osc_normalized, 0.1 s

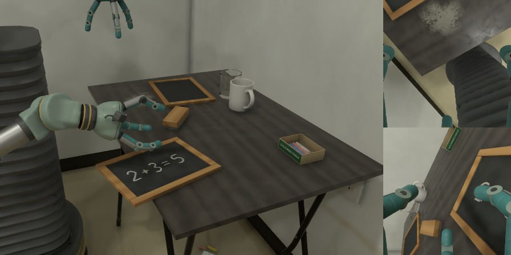R 448 -395 96, 95 -3 -30, -30 2 -95, 83, tips 0 -51 147, 42 24 147, -42 25 147. L 451 37 251, 0 0 -100, 0 -100 0, 142, tips 0 82 147, 71 -41 147, -71 -41 147. Camera 204 -1155 499, 37 81 -45, 92 -40 3

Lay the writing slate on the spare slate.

[-0.135, 0.000, -0.023, -0.012, -0.060, -0.069, 0.16, 0.000, 0.081, -0.006, -0.081, -0.047, -0.013, 0.082, -0.048, -0.013, 0.000, 0.000, 0.000, 0.000, 0.000, 0.000, -1.00, 0.000, 0.000, 0.000, 0.000, 0.000, 0.000, 0.000, 0.000, 0.000]
